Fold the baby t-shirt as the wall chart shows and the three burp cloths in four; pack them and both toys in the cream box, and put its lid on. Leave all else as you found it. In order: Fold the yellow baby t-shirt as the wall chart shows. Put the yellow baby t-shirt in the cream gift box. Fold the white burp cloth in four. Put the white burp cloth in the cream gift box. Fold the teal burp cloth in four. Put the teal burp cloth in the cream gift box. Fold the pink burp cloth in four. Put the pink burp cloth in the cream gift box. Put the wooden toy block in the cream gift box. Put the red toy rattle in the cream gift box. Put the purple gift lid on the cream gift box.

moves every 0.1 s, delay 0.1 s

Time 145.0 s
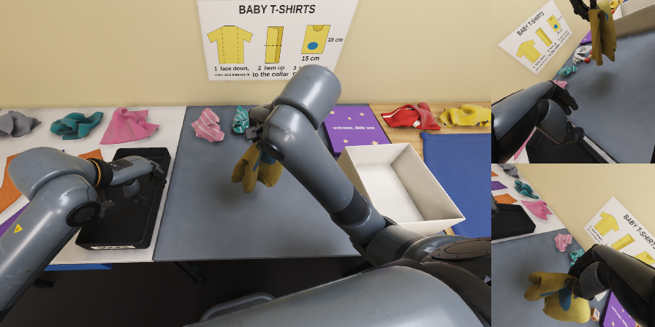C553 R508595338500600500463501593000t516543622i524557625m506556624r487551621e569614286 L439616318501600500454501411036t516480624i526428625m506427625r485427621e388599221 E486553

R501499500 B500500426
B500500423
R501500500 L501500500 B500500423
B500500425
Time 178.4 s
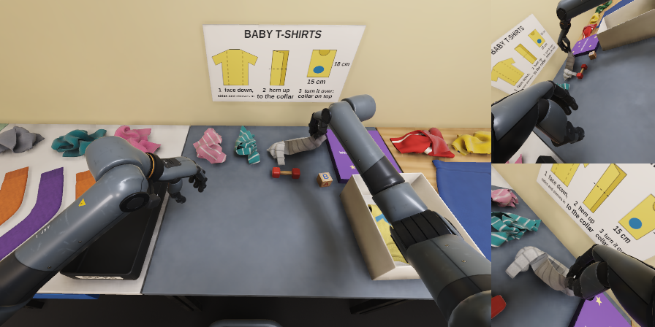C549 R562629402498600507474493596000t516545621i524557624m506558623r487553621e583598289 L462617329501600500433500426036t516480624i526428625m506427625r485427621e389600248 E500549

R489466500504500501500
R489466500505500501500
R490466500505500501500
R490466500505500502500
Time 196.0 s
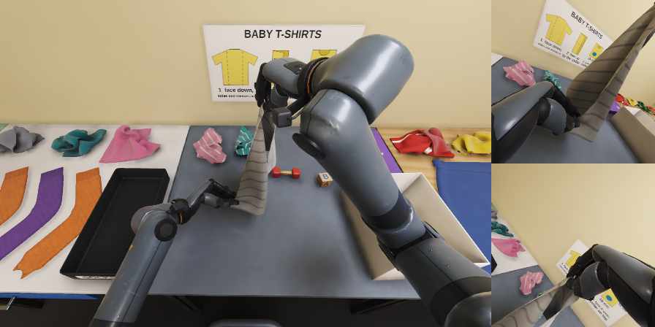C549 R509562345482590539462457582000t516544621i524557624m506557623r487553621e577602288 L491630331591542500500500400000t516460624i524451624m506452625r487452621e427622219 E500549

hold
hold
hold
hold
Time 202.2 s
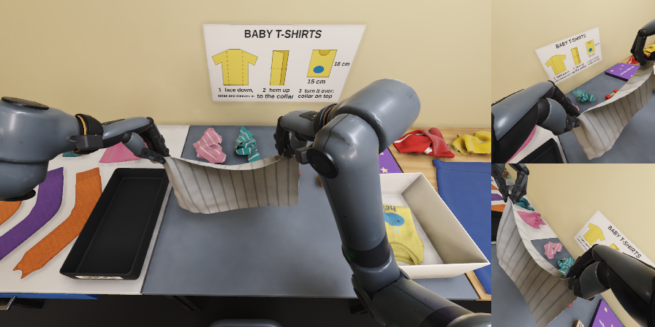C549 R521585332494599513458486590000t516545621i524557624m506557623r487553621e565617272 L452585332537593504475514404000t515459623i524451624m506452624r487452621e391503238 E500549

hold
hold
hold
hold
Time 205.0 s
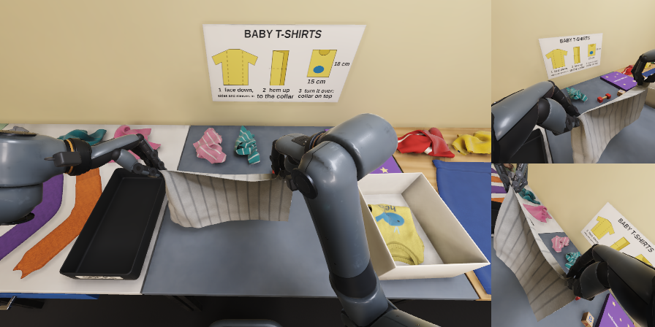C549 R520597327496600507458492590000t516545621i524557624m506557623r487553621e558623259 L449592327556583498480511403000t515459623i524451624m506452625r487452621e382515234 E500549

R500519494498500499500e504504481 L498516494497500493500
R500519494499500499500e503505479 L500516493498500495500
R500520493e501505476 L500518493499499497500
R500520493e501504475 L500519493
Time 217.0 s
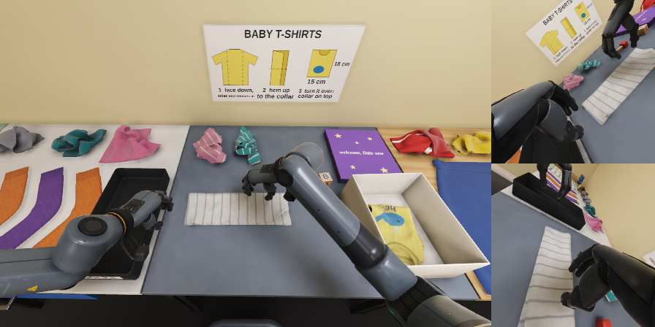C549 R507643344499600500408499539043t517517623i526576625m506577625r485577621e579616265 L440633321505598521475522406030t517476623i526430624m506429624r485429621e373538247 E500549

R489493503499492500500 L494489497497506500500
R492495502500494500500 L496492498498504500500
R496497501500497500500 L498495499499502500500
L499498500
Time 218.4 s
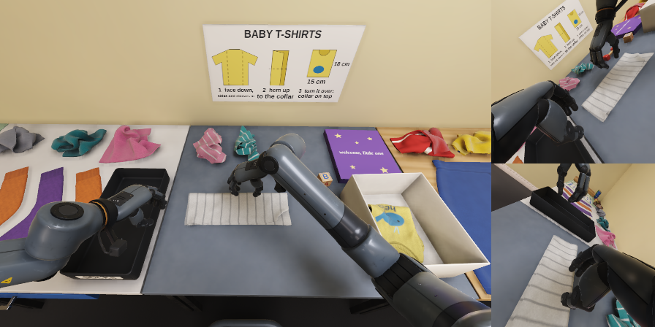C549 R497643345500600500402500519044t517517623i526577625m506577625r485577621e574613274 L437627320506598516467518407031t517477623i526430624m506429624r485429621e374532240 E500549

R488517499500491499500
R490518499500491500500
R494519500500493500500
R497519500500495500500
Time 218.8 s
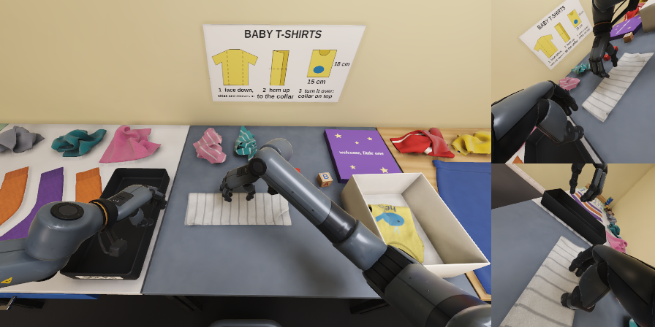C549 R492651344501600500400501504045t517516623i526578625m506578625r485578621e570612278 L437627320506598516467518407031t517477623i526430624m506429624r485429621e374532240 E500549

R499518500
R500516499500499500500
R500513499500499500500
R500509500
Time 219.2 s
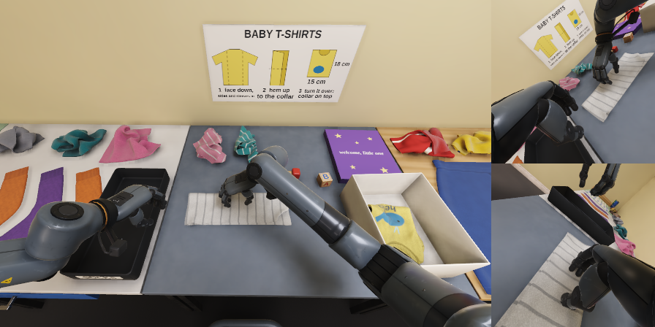C549 R491658344501600500400501501045t517516623i526578625m506578625r485578621e569613277 L437627320506598516467517407031t517477623i526430624m506429624r485429621e374532240 E500549

R500505500
hold
hold
hold
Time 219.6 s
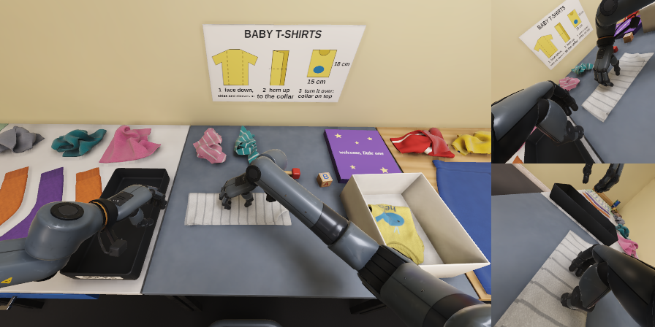C549 R491661344501600500400501500045t517516623i526578625m506578625r485578621e569613277 L437627320506598516467518407031t517477623i526430624m506429624r485429621e374532240 E500549

hold
R500500500
R500501500
R500503500
R500504500
R500504500
Rm500501500
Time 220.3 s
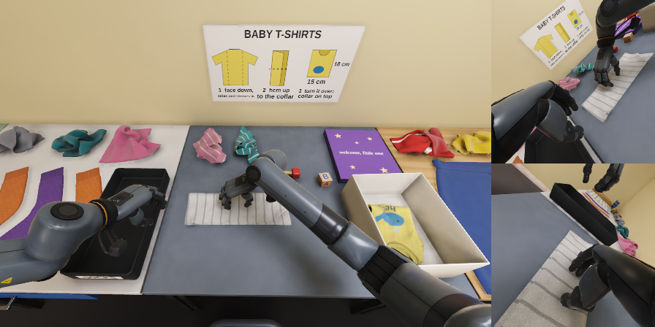C549 R491661344501600500400501500045t517516623i526577624m506577624r485578621e568613277 L437627320506598516467518407031t517477623i526430624m506429624r485429621e374532240 E500549

R501504500
hold
R501504500
Rm500502501
Ri500502501
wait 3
R501504500500500500500m500502500
Rt500503500i500498500m500499500r500495500
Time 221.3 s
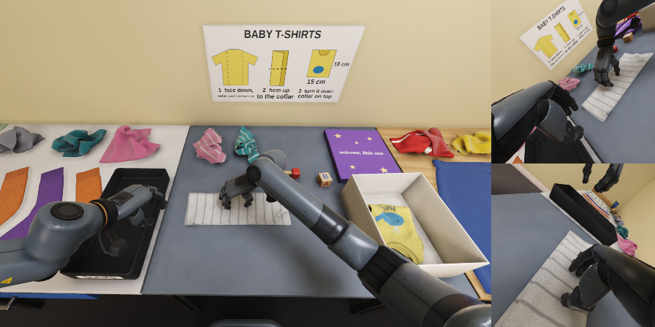C549 R491661344500600500400500500045t517516623i526577625m506578625r485578621e568613277 L437627320506598516467518407031t517477623i526430624m506429624r485429621e374532240 E500549

R501504500500500500500t501511499i499493499m500497500r501493500
Rt501518497i499489498m500495499
R501504500t501518497i499489498m500494499r500496500
Rt501517496i499489498m500493499r500496500
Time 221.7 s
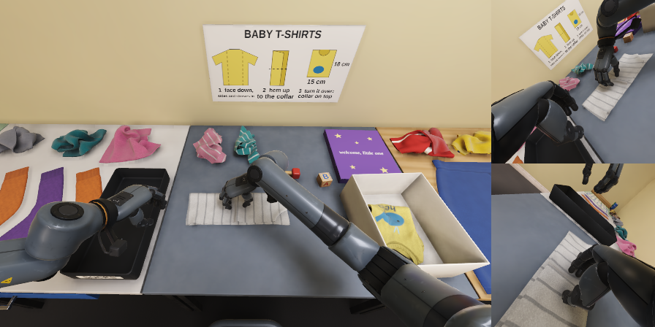C549 R491661344499600501400499500032t517525622i526572624m506575624r485572621e569613277 L437627320506598516467518407031t517477623i526430624m506429624r485429621e374532240 E500549

R501504500t501507498i499493499r500496500
Rt500499501i500497500m500496500r500495500
Rt499494503i500500501r500495500
R502504499t499494502i500501501m500499501
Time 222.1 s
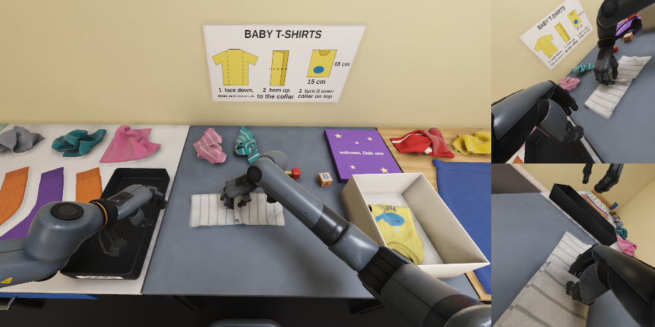C549 R491662344499600501400499500011t518538620i525563623m506568623r486566621e569613277 L437627320506598516467518407031t517477623i526430624m506429624r485429621e374532240 E500549

Rt499495502r500497500
R502505500t500495501i500502501r500499500
R502505500499500499500t500493501i500504501m500501500r500503500
Rt499491502i501507501m500503501r499507500
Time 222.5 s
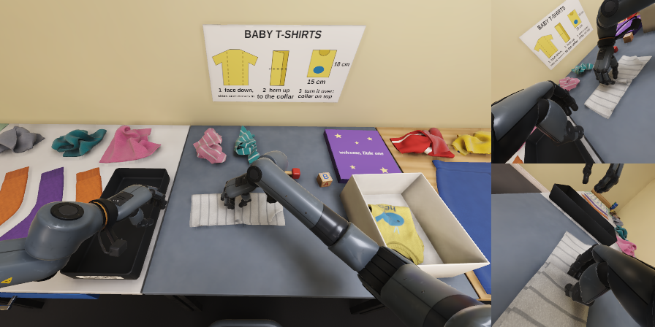C549 R491661345499600501400499500015t517533622i525563623m506567624r486563621e569613277 L437627320506598516467518407031t517477623i526430624m506429624r485429621e374532240 E500549

Rt499491502r499507500
Rt499490502i501508501m500503501
R501505499t499490501m500503501r500502500
Rt499490501i501506501m500503501
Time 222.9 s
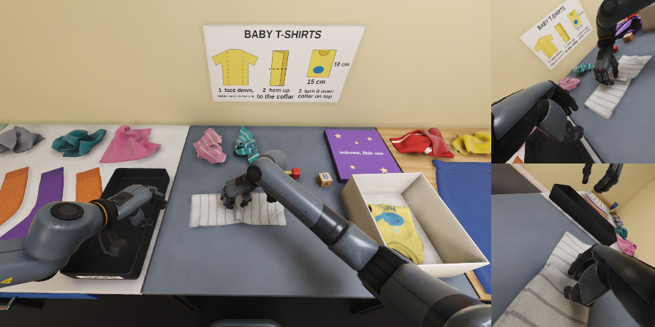C549 R491661345499600500400499500024t517528623i525568624m506569624r485570621e569613277 L437627320506598516467518407031t517477623i526430624m506429624r485429621e374532240 E500549

R502504500t499491501m500503501
Rt500499501i500502501m500501501r500496500
Rt501512498i500495499m500497499r500495500
R501505499t502524494i499488497m500493498
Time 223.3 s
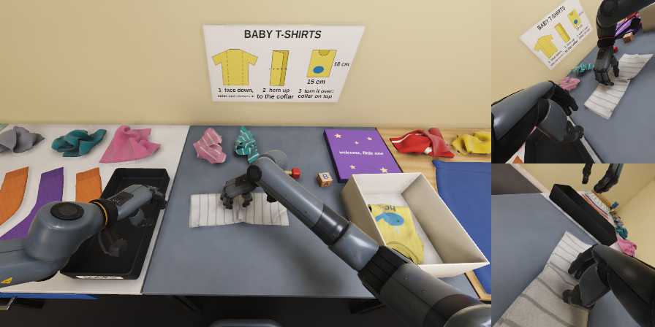C549 R491661345499600500400499500032t516523624i526571625m506570625r486568621e569613277 L437627320506598516467518407031t517477623i526430624m506429624r485429621e374532240 E500549

Rt504532489i499483495m500491497r500498500
R501503500t503525490i499486496m500492498r500498500
R501503500t502515494i499490498m500493499r500497500
Rt501510496i499492498m500494499r500496500
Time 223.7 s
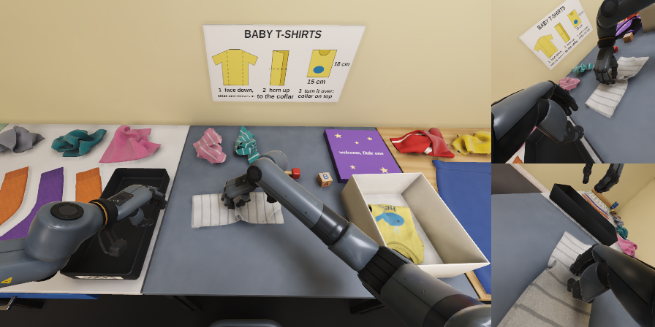C549 R491661344499600500400499500002t518544619i525561622m506564623r486565621e569613277 L437627320506598516467518407031t517477623i526430624m506429624r485429621e374532240 E500549

R501504500t501507498i499494499m500495499r500496500
Rt501507498m500495499r500496500
Rt501505499
Rt502513494i499490497m500493498r500498500
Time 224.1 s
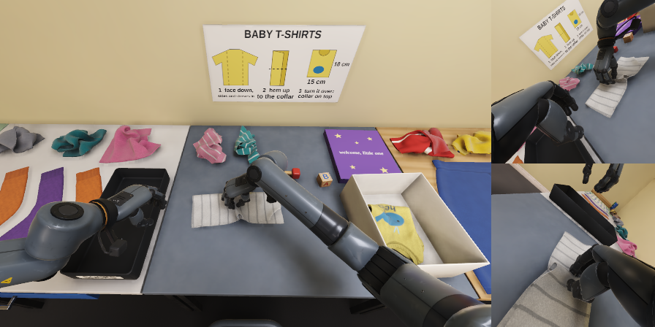C549 R491661344499600500400499500002t518543620i525560623m506562623r486560621e569613277 L437627320506598516467518407031t517477623i526430624m506429624r485429621e374532240 E500549

Rt502517492i499488496m500492498
Rt503520490i499487495m500491497r500499500
Ri499486495m500491497r500499500
Rt503521490m500490497r500498500
Ri499485495
Rt503522489i499485494r500498500
Ri499484494m500490496
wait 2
Rt503523489
Rr500499500
Rm500489496
Ri499483493
hold
R502503500t503523488r500499500
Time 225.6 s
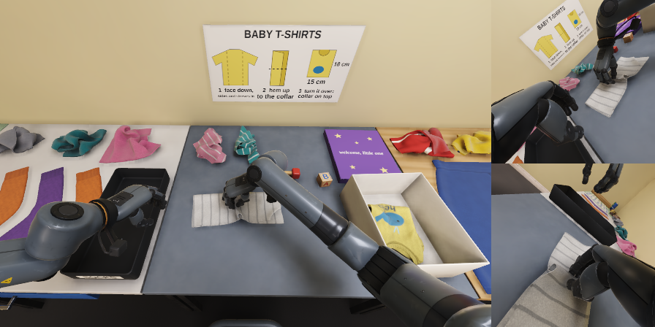C549 R490661345499600500400499500000t518543621i525559624m506560625r487555621e569613277 L437627320506598516467518407031t517477623i526430624m506429624r485429621e374532240 E500549

R502499500
R502494500
R502487500
R501481499500500499500
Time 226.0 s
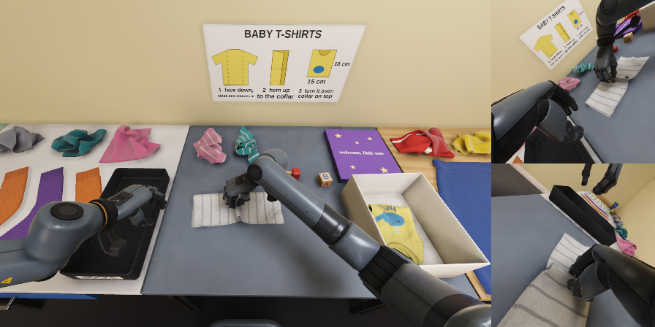C549 R491659344500600500400500500000t517543621i525559624m506559624r487554621e569613277 L437627320506598516467517407031t517477623i526430624m506429624r485429621e374532239 E500549

R500477499m500490496
R500476500
R501475500500501499500
R501475500t504524488
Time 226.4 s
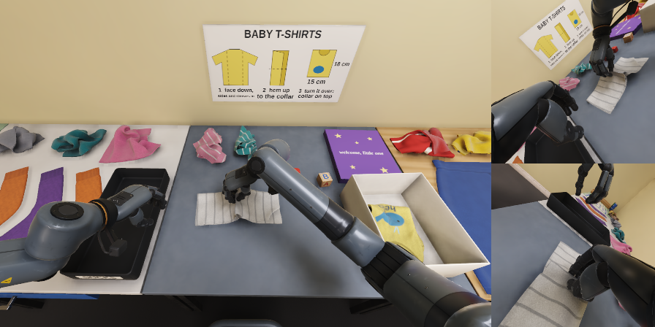C549 R491650344500600500400500500000t517543621i525559624m506559625r487554621e570612278 L437627320506598516467518407031t517477623i526430624m506429624r485429621e374532240 E500549

R500475499499501500500
R500476499499501500500i499482493m500490495
R501475500500501500500r500499500
R501475499500501500500
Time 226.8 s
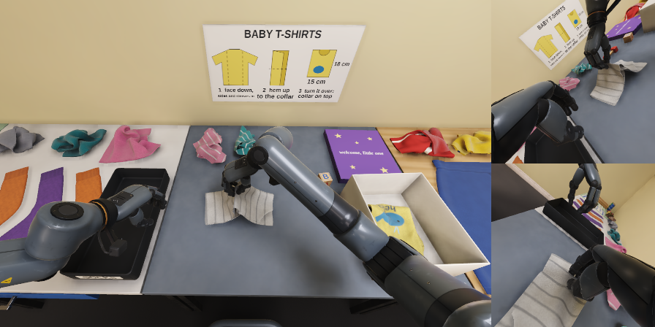C549 R492639344501600500400501502000t517544621i525560624m506559625r487554621e571610280 L437627320506598516467518407031t517477623i526430624m506429624r485429621e374532240 E500549

R501476499500501500500
R501477499500503500500
R502477498500506500500
R504478497500508500500
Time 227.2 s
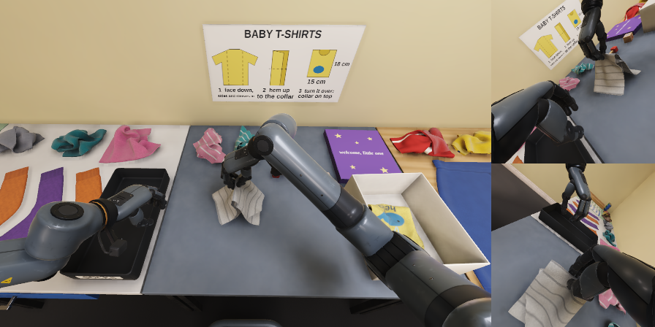C549 R492629343501600500400501505000t517544621i525560624m506559625r487553621e572608282 L437627320506598516467517407031t517477623i526430624m506429624r485429621e374532240 E500549

R506478495500510500500
R508478494500511500500
R509478493500511500500
R510480492500510500500e503504494
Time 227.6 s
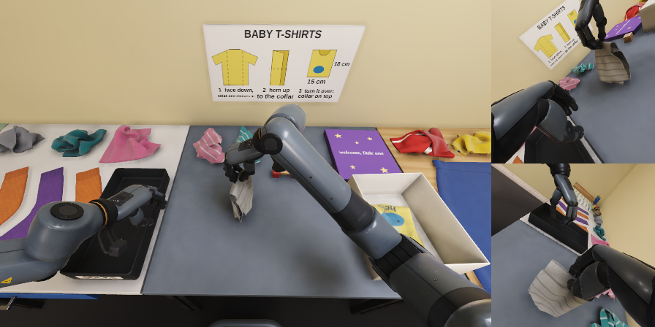C549 R495619341501600500402501520000t517543621i525559624m506559625r487553621e574608281 L437627320506598516467517407031t517477623i526430624m506429624r485429621e374532240 E500549

R510482492500509500500
R508486493500507500500
R506490495500506500500
R504494497
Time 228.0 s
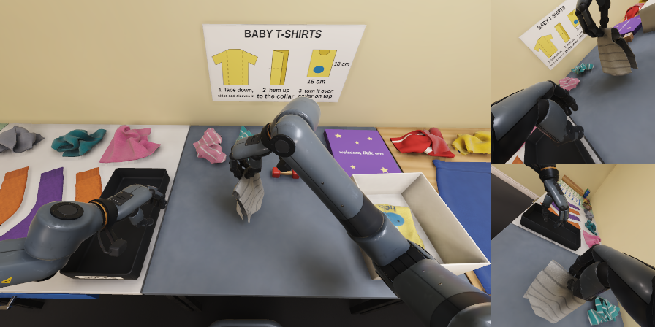C549 R499612338500600500405500532000t517543621i525559624m506559625r487553621e576609279 L437627320506598516467518407031t517477623i526430624m506429624r485429621e374532240 E500549

hold
R500500500499500499500
hold
R500500500500500500500
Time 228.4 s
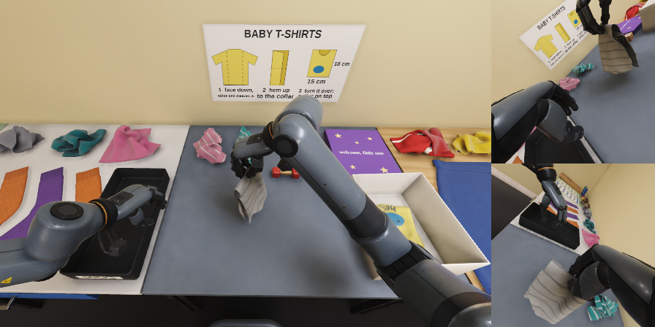C549 R500611338501600499406501534000t517543621i525559624m506559625r487553621e576609279 L437627320506598516467518407031t517477623i526430624m506429624r485429621e374532240 E500549

hold
hold
hold
hold
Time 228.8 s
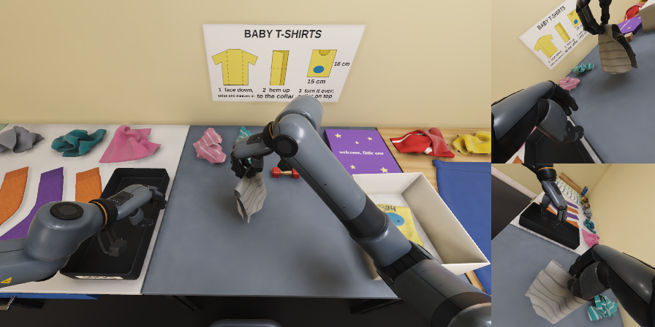C549 R500611338501600500406501534000t517543621i525559624m506559625r487553621e576609279 L437627320506598516467518407031t517477623i526430624m506429624r485429621e374532240 E500549

hold
hold
hold
hold
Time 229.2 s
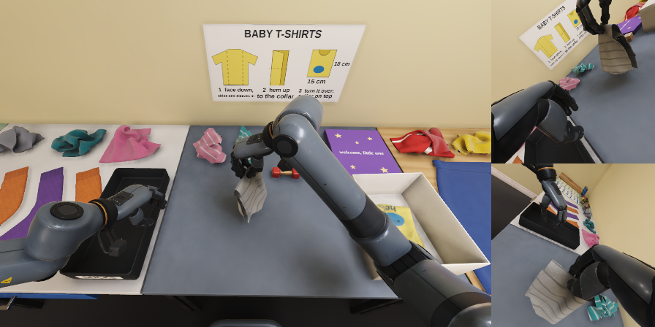C549 R500611338501600500406501534000t517543621i525559624m506559625r487553621e576609279 L437627320506598516467518407031t517477623i526430624m506429624r485429621e374532240 E500549

hold
R500499500500502500500 L502500501499500498500t500501500i500499500m500499500r500499500
R501498500500504500500 L504501502498499496500t500502500i500498500m500498500r500498500
R503496500500507500500 L506501503498499494500
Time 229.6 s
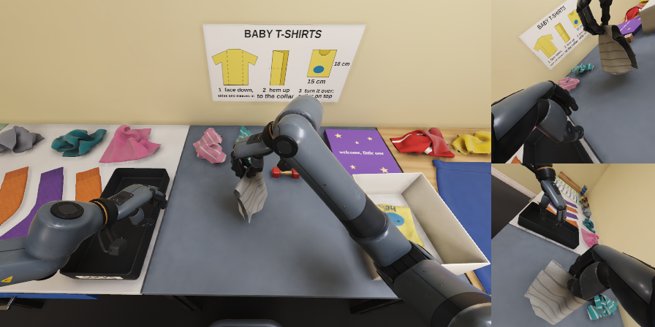C549 R500610338501600500407501536000t517543621i525559624m506559625r487553621e576609279 L437627320508598515467517407032t517477623i526429624m506429624r485428621e374532240 E500549

R504495500500510500500 L508501504497499492500t500503500i500498500m500498500r500498500
R504494500500512500500 L510501505496498489500
R505494501500512500500 L512502506496497487500t500503500i500498500m500498500r500498500
R505493501501513500500 L513502507496497487500
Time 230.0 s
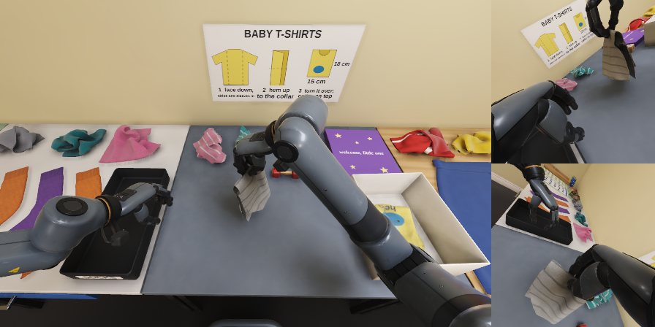C549 R501608338501600499413501550000t517543621i525559624m506559625r487553621e576610278 L442628322521597511472517406037t517480623i526427624m506426624r485426621e374534242 E500549

R505493501501513500500 L513502507496497488500t500502500i500497500m500498500r500498500
R504494501500512500500 L511501505497498489500
R504495500500510500500 L510501504497498491500
R503496500500508500500 L508502504497498492500t500502500i500499500m500498500r500498500e497512503
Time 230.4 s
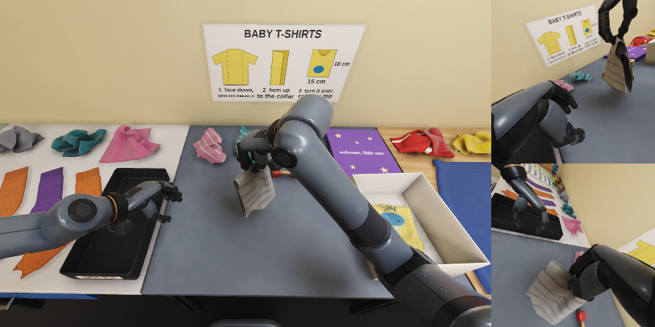C549 R503606338500600500424500565000t517543621i525559624m506559625r487553621e576611277 L447628325537593508478517404041t517482623i526424624m506424624r485424621e373537247 E500549

R503496501500507500500e499501500 L509502503497499492500e496520497
R503496501500507500500e497500499 L506502503497499492500i500499500e495525490
R503496500500507500500 L505500504498498493500
R502497499500507500500 L505500504499498493500t500502500i500498500m500499500r500499500
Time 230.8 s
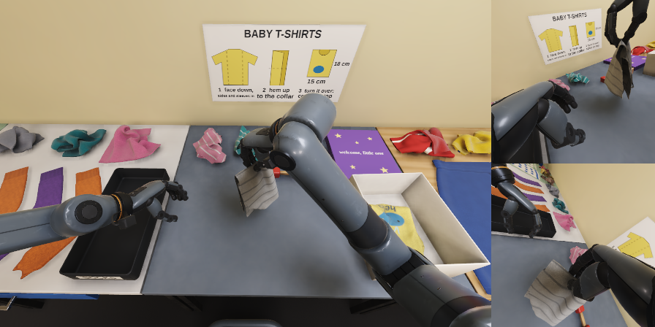C549 R505604339500600499431500573000t516543621i525559624m506559625r487553621e575611277 L451629326547588504482514403044t516483623i526423624m506423624r485423621e372546246 E500549

R503496500501509500500 L509500505498498491500
R505494501501512500500 L511502506496497489500m500498500r500498500
R505493501500513500500 L513502507496497488500t500502500i500498500r500498500
R505493501500513500500 L512502507496497487500e504534494
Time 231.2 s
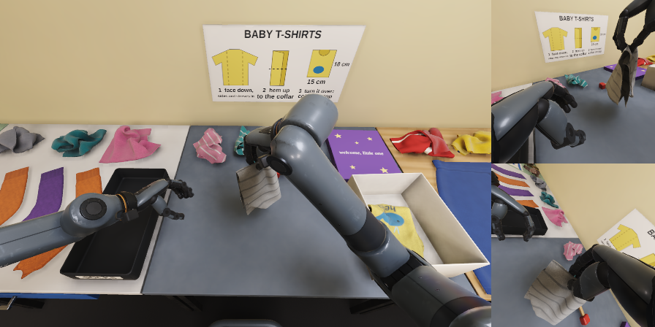C549 R506602339500600500443500582000t516543621i525559624m506559625r487553621e575612276 L455630328559581502487512402047t516485623i526421624m506421624r485421621e371558242 E500549

R505493501500513500500 L512502506496497487500t500502500i500498500m500498500r500498500e505532494
R505493501500514500500 L513502506496497487500e506530496
R505493501500514500500 L514503506496497487500t501502500i500498500m500498500r500498500e508530497
R505493501500513500500 L514503506496498487500e509529497
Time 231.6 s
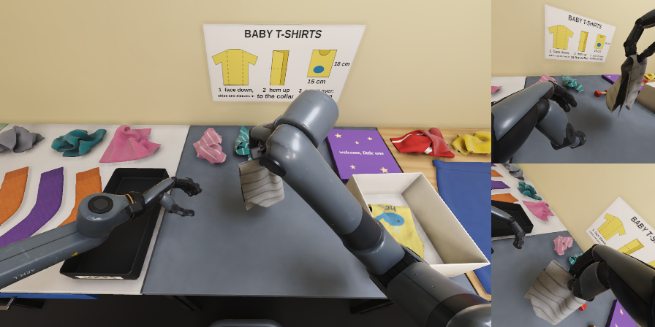C549 R508599339500600500461500592000t516543621i525559624m506559625r487553621e573611278 L461630331574568500493508401051t516487623i527419624m506419624r484419621e373571240 E500549

R505493500500513500500 L514503506496497487500t500503500i500497500m500498500r500497500e510528497
R505494500500513500500 L513503506496497487500t500501500i500499500m500499500r500499500
R505494501500512499500t505524488 L512503505497498489500t500503500i500498500m500497500r500498500
R504494501500511499500 L511502505497498490500t500501500m500499500
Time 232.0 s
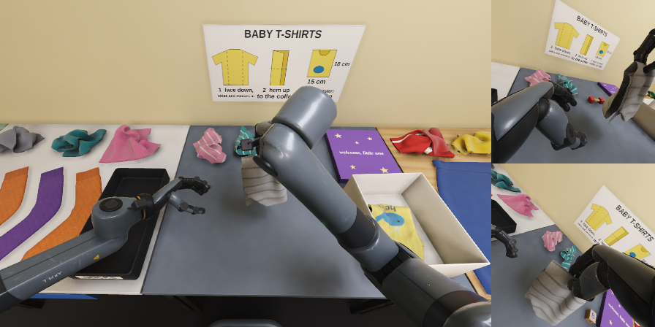C549 R511596340500600500481500598000t516543621i525559624m506559625r487553621e570611280 L468631334586551499497503400056t517490623i527417624m506417624r484417621e379586239 E500549

R503496501500509500500m500489495 L509502504497498492500t500502500i500498500m500498500r500498500
R502497500500506500500 L506501502498498495500
R501498500500503500500 L503501501499499497500
hold
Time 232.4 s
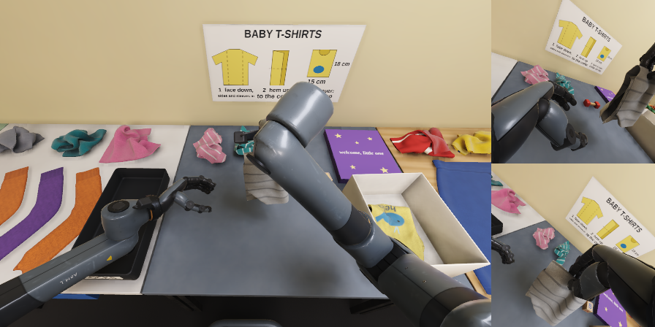C549 R512595340500600500491500600000t516543621i525559624m506559625r487553621e568610281 L471631335590543500500500400059t517491623i527415624m506415624r484415621e381591238 E500549

R501500500
hold
hold
hold
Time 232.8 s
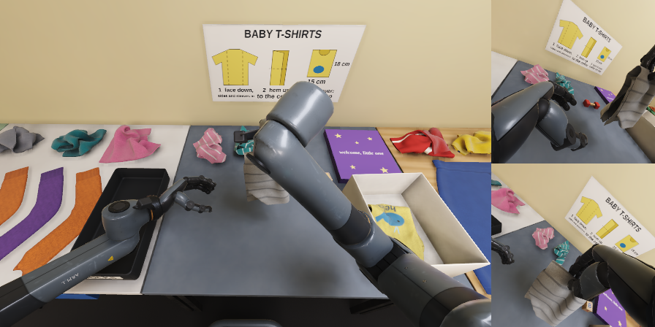C549 R512595340500600500491500600000t516543621i525559624m506559625r487553621e568610281 L471632335591542500500500400060t517491623i527415624m506415624r484415621e382592238 E500549

hold
hold
hold
hold
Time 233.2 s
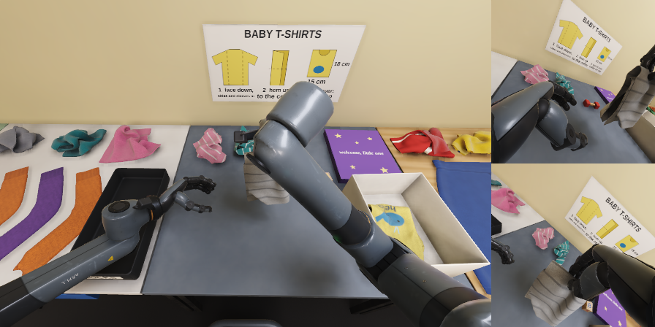C549 R512595340500600500491500600000t516543621i525559624m506559625r487553621e568610281 L471632335591542500500500400060t517491623i527415624m506415624r484415621e382592238 E500549

hold
hold
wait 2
L504500500
L507500500t500499500i500501500m500501500r500501500
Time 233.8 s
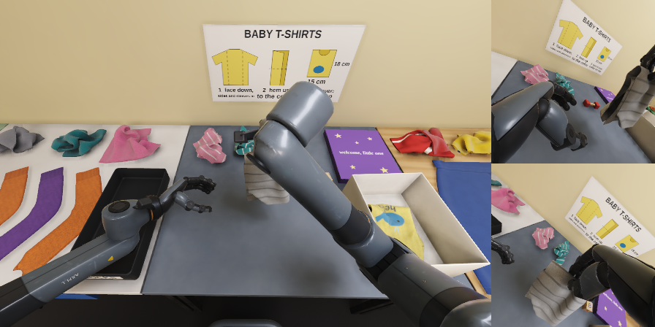C549 R512595340500600500491500600000t516543621i525559624m506559625r487553621e568610281 L471632335591542500500500400060t517491623i527415624m506415624r484415621e382592238 E500549

L512500501
L516500501m500500501
L519500501m500501500
L521501501t500499500i500501500m500501500r500501500
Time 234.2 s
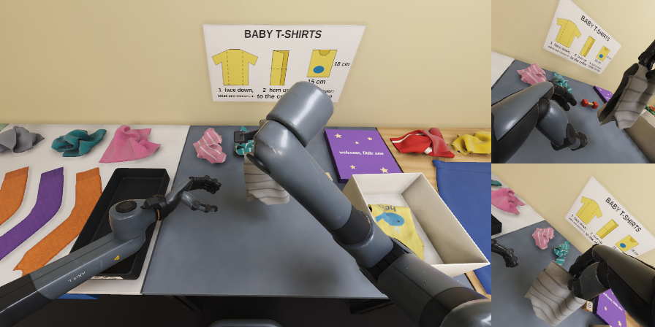C549 R512595340500600500491500600000t516543621i525559624m506559625r487553621e568610281 L476632335591542500500500400058t517491623i527416624m506416625r484416621e383593241 E500549

L522501501
L522501500r500502500
L522501500t500495500i500503500m500501500
L522501500t500498500m500502500r500502500
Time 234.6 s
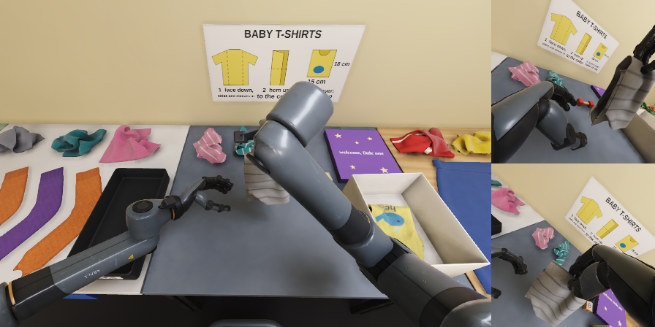C549 R512595340500600500491500600000t516543621i525559624m506559625r487553621e568610281 L485632336591542500500500400057t517490623i527417624m506416625r484417621e385595246 E500549

L522502500t500494500i500504500
L522502500t500499500i500501500m500502500r500502500
L520502500r500501500
L517501499m500502500r500501500
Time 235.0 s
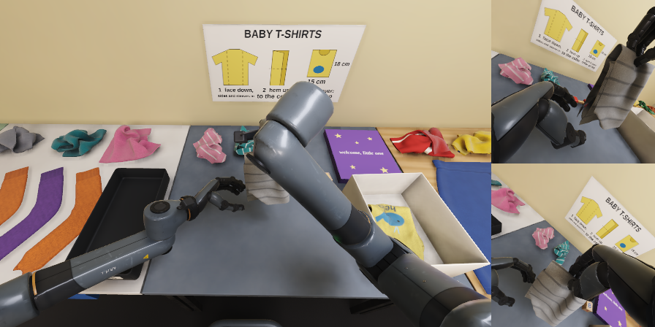C549 R512595340500600500491500600000t516543621i525559624m506559625r487553621e568610281 L495633336591542500500500400049t517485623i527420624m506418625r484419621e388598252 E500549

L512501499m500501500e507507503
L509500500e506506501
Le503503501
hold
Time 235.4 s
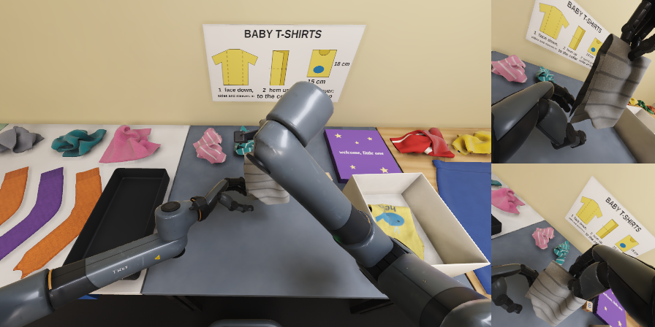C549 R512595340500600500491500600000t516544621i525559624m506559625r487553621e568610281 L501634336591542500500500400050t517486623i527420624m506420625r484420621e391600255 E500549

L500500500
hold
hold
hold
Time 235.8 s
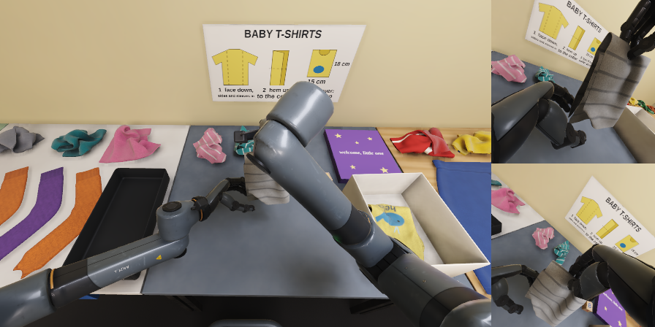C549 R512595340500600500491500600000t516544621i525559624m506559625r487553621e568610281 L501634336591542500500500400050t517486623i527420624m506420625r484420621e391600254 E500549

Lt500497500i500503500m500503500r500503500
Lt500495500i500505500m500505500r500505500
Lm500505500r500505500
Lt500496500i500504500m500505500r500505500
Lt500496500i500504500m500505500r500505500
